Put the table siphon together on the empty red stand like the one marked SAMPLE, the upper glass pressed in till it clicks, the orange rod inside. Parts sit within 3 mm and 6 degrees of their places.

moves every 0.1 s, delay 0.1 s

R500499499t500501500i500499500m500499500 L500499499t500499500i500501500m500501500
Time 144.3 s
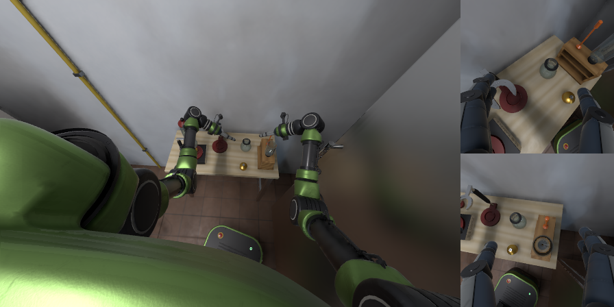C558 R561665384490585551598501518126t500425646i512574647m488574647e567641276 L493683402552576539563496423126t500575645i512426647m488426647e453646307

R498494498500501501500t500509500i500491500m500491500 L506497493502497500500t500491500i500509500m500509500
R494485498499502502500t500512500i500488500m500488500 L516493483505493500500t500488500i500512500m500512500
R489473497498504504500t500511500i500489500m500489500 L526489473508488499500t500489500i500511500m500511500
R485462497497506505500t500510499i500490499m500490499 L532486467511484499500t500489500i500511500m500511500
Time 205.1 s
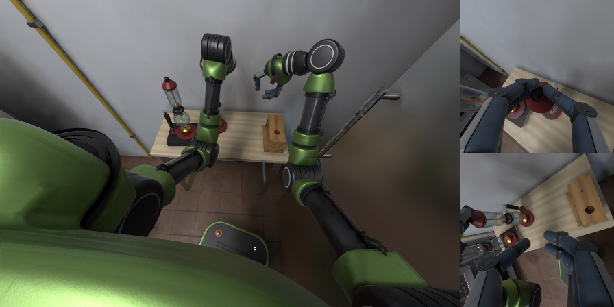C559 R532595380474589537585539465021t500481646i512519646m488519646e559619300 L481600417455567560589529534013t500519645i512494644m488483647e475627329

Lt500519501i500472502m500481500
Lt500512500i500481501
hold
hold
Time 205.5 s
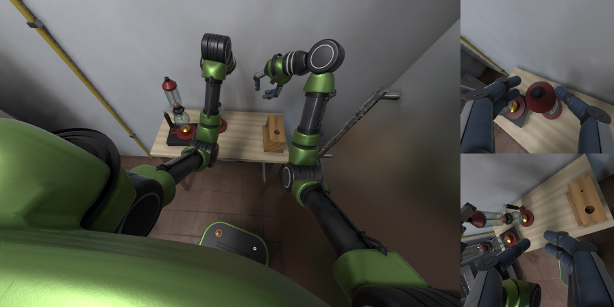C559 R532595380474589537585539465021t500481646i512519646m488519646e559619300 L481600417455567560589529534057t500538646i512465647m488463647e475627329

L500497498
L501488497i500499500
L501477496500500499500
L498474497501499494500
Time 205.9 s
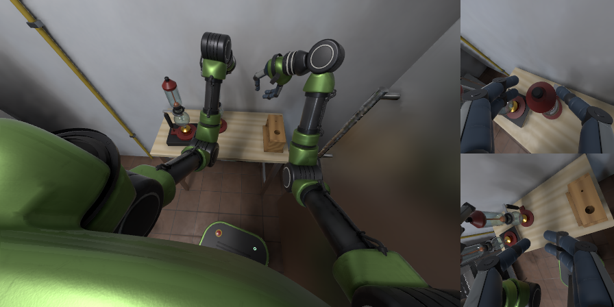C559 R532595380474589537585539465021t500481646i512519646m488519646e559619300 L481599417455567560589529534060t500539645i512463647m488462647e475627329

L490477499501498489500
L476478502501497483500
L463475505501496479500
L450470505501496477500
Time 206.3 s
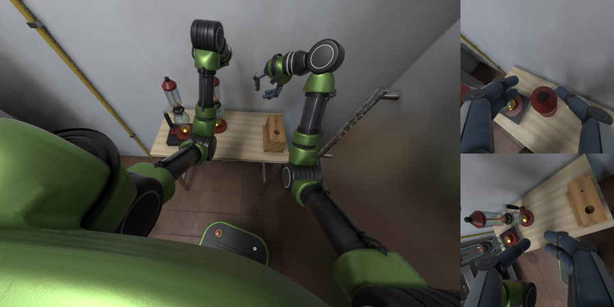C558 R532595380474589537585539465021t500481646i512519646m488519646e559619300 L477592417463571559591518537060t500539645i512462647m488462647e472623333

L442469504500496476500
L435471499500497476500
L432477493499497476500
L431484485498497476500
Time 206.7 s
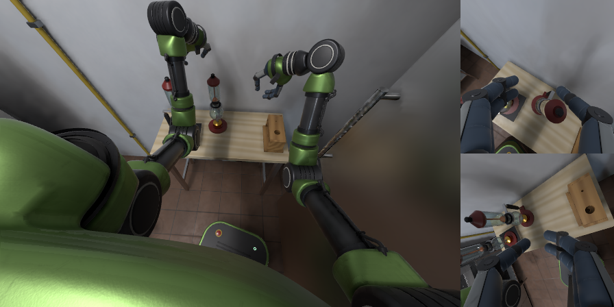C559 R532595380474589537585539465021t500481646i512519646m488519646e559619300 L460583419480579558591494541060t500539645i512462647m488462647e457617340

L432491477497497476500
L435498468496498476500
L440503462495499476500
L448507456494499476500
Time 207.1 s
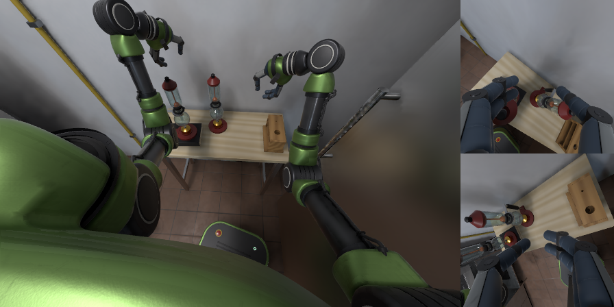C559 R532595380474589537585539465021t500481646i512519646m488519646e559619300 L439581412499583555585472544060t500539645i512462647m488462647e436616339

L455508452493500477500
L462508449492501477500
L467508447491501477500
L472507448492501479500
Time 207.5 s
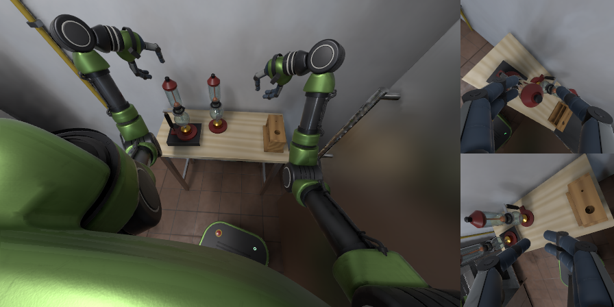C558 R532595380474589537585539465021t500481646i512519646m488519646e560619300 L426583397521585549576454547060t500539645i512462647m488462647e420621330

L477506452493501483500
L485504465495501489500
hold
L498500492
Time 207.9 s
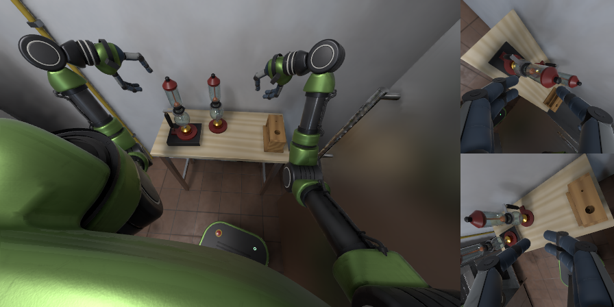C558 R532595380474589537585539465021t500481646i512519646m488519646e560619300 L419585384536583543567445550060t500539645i512462647m488462647e411625320

hold
hold
hold
hold
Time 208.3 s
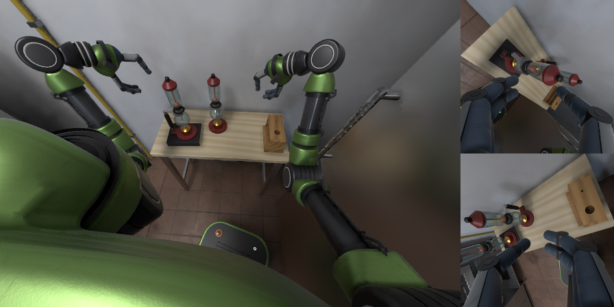C558 R532595380474589537585539465021t500481646i512519646m488519646e560619300 L419586383537583542567444550060t500539645i512462647m488462647e410625319

hold
hold
hold
hold
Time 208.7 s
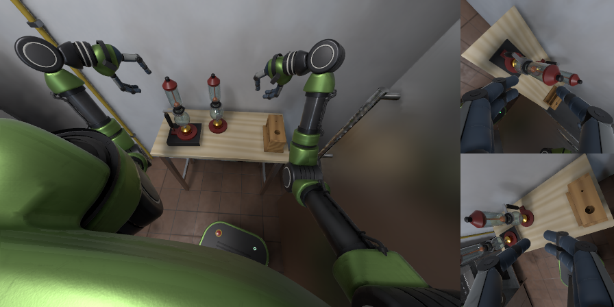C558 R532595380474589537585539465021t500481646i512519646m488519646e560619300 L418586383537583542567445550060t500539645i512462647m488462647e410625319

hold
hold
hold
hold
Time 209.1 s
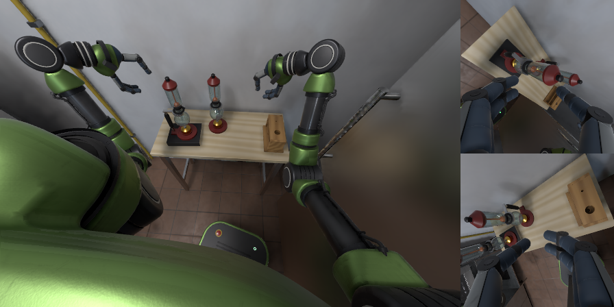C558 R532595380474589537585539465021t500481646i512519646m488519646e560619300 L418586383537583542567445550060t500539645i512462647m488462647e410625319

done
